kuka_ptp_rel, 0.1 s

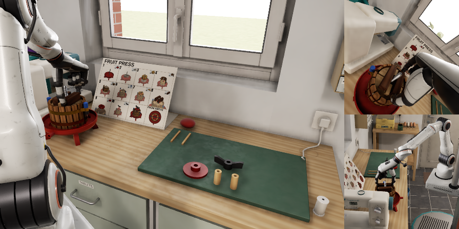R joints -63 15 99 -45 42 43, 409 558 187, 3 2 -100, 86 52 4, 61, tips 22 9 177, 22 120 178, 9 64 89, -15 61 79, -31 59 72. Torso joints 529. Base. Camera -15 -449 582, 65 63 -42, 71 -71 3

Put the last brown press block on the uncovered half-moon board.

PTP_REL {A1 0.01, A2 -0.09, A3 -0.23, A4 0.16, A5 0.31, A6 -0.39}
GRIP(63.3)
SET_thumb({thumb_x -0.1, thumb_y -2.6, thumb_z 0.0})
SET_index({index_x 0.0, index_y 1.5, index_z 0.0})
